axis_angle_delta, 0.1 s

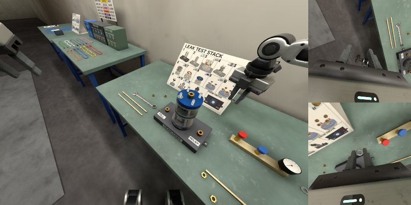R 441 -350 972, 0 0 -100, -88 -48 0, 21. L 405 392 1122, 27 5 -96, 20 -98 0, 49. Base. Head 0 46. Camera 121 0 1281, 70 0 -72, 0 -100 0

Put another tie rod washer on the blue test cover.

right position: 0.0 4.7 4.2; rotation: 0.60 0.76 0.25 0.1; gripper: 1.8
left position: 0.0 0.0 0.0
base: 0.0 0.0 0.0
head: 0.1 0.0
